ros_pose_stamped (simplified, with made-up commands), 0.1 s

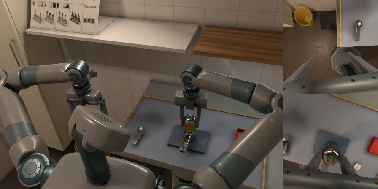R 532 -179 118, 0 0 -100, 6 -100 0, 53. L 401 227 175, 0 0 -100, 0 -100 0, 128. Camera -311 -288 965, 73 28 -62, 29 -95 -8
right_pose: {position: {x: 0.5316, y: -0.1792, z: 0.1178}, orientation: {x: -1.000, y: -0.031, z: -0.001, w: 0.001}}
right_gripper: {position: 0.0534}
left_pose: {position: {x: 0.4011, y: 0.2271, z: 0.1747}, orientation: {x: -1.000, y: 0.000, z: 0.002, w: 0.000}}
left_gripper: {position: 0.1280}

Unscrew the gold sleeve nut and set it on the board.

right_pose: {position: {x: 0.5318, y: -0.1794, z: 0.1207}, orientation: {x: -0.951, y: -0.310, z: 0.000, w: 0.001}}
right_gripper: {position: 0.0434}
left_pose: {position: {x: 0.4008, y: 0.2271, z: 0.1747}, orientation: {x: -1.000, y: 0.000, z: 0.001, w: 0.001}}
